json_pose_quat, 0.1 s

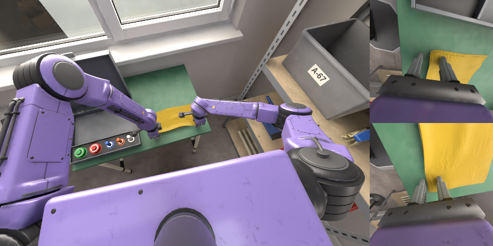R 424 -145 14, 7 0 -100, 99 10 7, 29. L 404 97 14, 6 0 -100, 99 10 6, 43. Base. Head -11 66. Camera 104 -12 764, 40 -8 -91, -20 -98 0
{"right": {"position": [0.424, -0.145, 0.014], "rotation": [0.024, 0.671, 0.741, 0.025], "gripper": 0.029}, "left": {"position": [0.404, 0.097, 0.014], "rotation": [0.023, 0.672, 0.740, 0.023], "gripper": 0.043}, "base": [0.000, 0.000, 0.000], "head": [-0.200, 1.151]}

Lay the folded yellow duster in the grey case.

{"right": {"position": [0.436, -0.144, 0.012], "rotation": [0.035, 0.671, 0.740, 0.036], "gripper": 0.007}, "left": {"position": [0.417, 0.098, 0.012], "rotation": [0.035, 0.671, 0.739, 0.035], "gripper": 0.014}}
